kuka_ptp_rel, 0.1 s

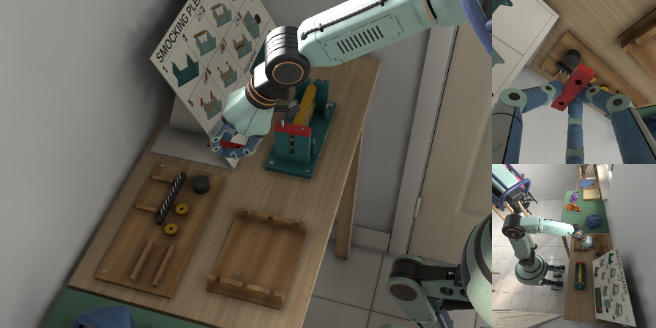R joints -13 0 106 -9 34 -82, 520 102 136, 46 6 -89, -18 98 -2, 12, tips 0 -23 147, 6 6 146, -8 7 148. Torso joints 81. Base. Camera 171 927 1051, 24 -64 -73, -95 -31 -4

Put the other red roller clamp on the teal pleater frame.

PTP_REL {A1 3.47, A2 -1.49, A3 1.39, A4 4.11, A5 0.10, A6 -5.55}
GRIP(0.4)
